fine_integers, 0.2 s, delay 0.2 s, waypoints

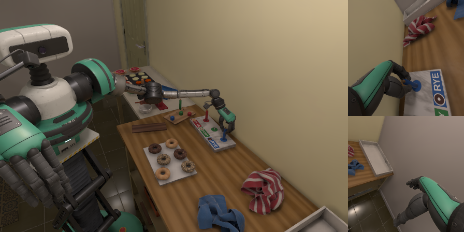R 447 -262 537, 0 0 -100, 100 0 0, 96, tips 15 -12 123, 21 106 124, 4 106 125, -13 107 122, -28 104 102. L 512 627 91, 0 2 -100, -99 14 1, 8, tips 15 -34 124, 24 -57 125, 6 -57 125, -10 -42 56, -22 -41 51. Base. Camera 785 -367 841, -44 71 -55, 85 53 0
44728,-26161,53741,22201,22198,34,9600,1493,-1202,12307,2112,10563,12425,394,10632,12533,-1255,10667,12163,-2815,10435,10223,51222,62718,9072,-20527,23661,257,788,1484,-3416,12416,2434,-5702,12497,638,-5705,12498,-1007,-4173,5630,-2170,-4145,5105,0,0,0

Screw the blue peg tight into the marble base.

44711,-26238,53720,22211,22225,5,9600,1492,-1200,12307,2112,10562,12425,393,10631,12533,-1256,10666,12164,-2816,10434,10224,51136,62700,9034,-23961,20150,359,1405,1460,-3127,12446,2437,-5931,12508,577,-6097,12526,-1006,-4155,5637,-2111,-4099,5141,-8,0,6
